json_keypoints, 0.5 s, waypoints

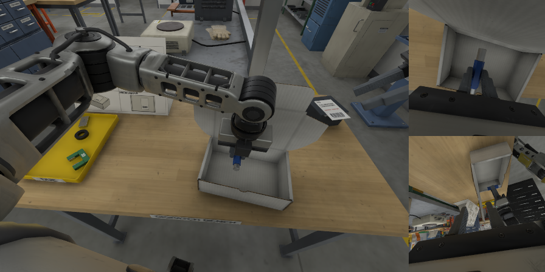R 488 -224 1090, -2 71 -71, -100 -3 0, 41. L 397 4 922, 17 2 -99, 7 -100 -1, 20. Base. Head 16 49. Camera 116 21 1299, 64 18 -75, 27 -96 0
{"right": {"points": [490.4, -308.8, 1175.2, 518.0, -223.1, 1090.3, 457.5, -225.0, 1090.3]}, "left": {"points": [376.9, 1.4, 1040.2, 398.6, -16.0, 921.7, 395.7, 23.8, 922.1]}, "base": [0.0, 0.0, 0.000], "head": [0.271, 0.850]}

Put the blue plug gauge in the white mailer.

{"right": {"points": [490.2, -308.8, 1175.0, 517.7, -223.0, 1090.1, 457.2, -224.9, 1090.1]}, "left": {"points": [378.9, -100.9, 985.1, 399.8, -110.5, 866.9, 399.2, -90.5, 866.9]}, "base": [-0.1, 0.1, 0.000]}
